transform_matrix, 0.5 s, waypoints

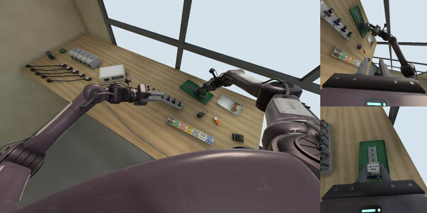R 634 -463 853, 52 33 -79, 54 -84 0, 34. L 467 -106 1067, 3 -92 -40, -12 -40 91, 32. Base. Camera 124 -19 1536, 52 -13 -85, -24 -97 0
right matrix: 0.663 0.537 0.522 0.634 0.423 -0.843 0.331 -0.463 0.618 0.001 -0.786 0.853; gripper: 0.034
left matrix: 0.993 -0.118 0.026 0.467 -0.024 -0.401 -0.916 -0.106 0.119 0.908 -0.401 1.067; gripper: 0.032
base: 0.000 0.000 0.000

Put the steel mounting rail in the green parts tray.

right matrix: 0.663 0.537 0.521 0.634 0.424 -0.844 0.329 -0.463 0.617 0.003 -0.787 0.853; gripper: 0.050
left matrix: 0.993 -0.119 0.027 0.467 -0.023 -0.401 -0.916 -0.105 0.120 0.908 -0.400 1.068
